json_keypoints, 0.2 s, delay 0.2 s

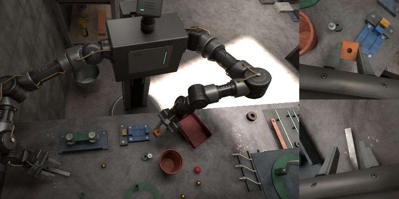R 480 -543 63, 30 51 -81, 87 -50 0, 44. L 445 -26 151, 18 -54 -82, -95 -31 -1, 30. Base. Camera 724 -229 1080, -44 20 -88, 26 96 9
{"right": {"points": [444.4, -603.5, 159.8, 452.0, -526.7, 62.5, 507.6, -558.7, 62.7]}, "left": {"points": [423.0, 38.4, 249.2, 421.2, -34.2, 150.5, 469.0, -18.5, 150.8]}, "base": [0.0, 0.0, 0.000]}

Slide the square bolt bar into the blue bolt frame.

{"right": {"points": [444.2, -603.6, 159.6, 451.9, -526.7, 62.4, 507.4, -558.7, 62.5]}, "left": {"points": [408.2, 4.1, 217.8, 399.7, -65.4, 119.8, 419.7, -65.0, 119.8]}}
